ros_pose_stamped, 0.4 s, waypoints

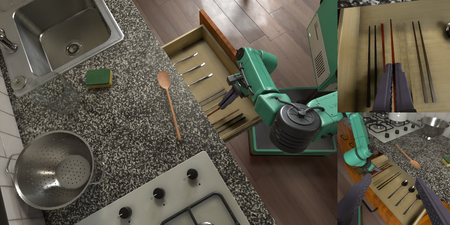R 406 -210 417, 27 84 -48, 96 -29 3, 80. L 422 122 82, 52 30 -80, 50 -86 0, 5. Camera 484 466 970, 15 -33 -93, -99 -4 -15
right_pose: {position: {x: 0.4063, y: -0.2096, z: 0.4173}, orientation: {x: -0.685, y: -0.518, z: -0.419, w: 0.294}}
right_gripper: {position: 0.0800}
left_pose: {position: {x: 0.4224, y: 0.1215, z: 0.0822}, orientation: {x: -0.916, y: -0.248, z: -0.303, w: 0.083}}
left_gripper: {position: 0.0046}

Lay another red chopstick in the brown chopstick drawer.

right_pose: {position: {x: 0.4061, y: -0.2095, z: 0.4174}, orientation: {x: -0.685, y: -0.518, z: -0.419, w: 0.294}}
left_pose: {position: {x: 0.4399, y: 0.1363, z: 0.0420}, orientation: {x: -0.916, y: -0.247, z: -0.305, w: 0.081}}
left_gripper: {position: 0.0000}
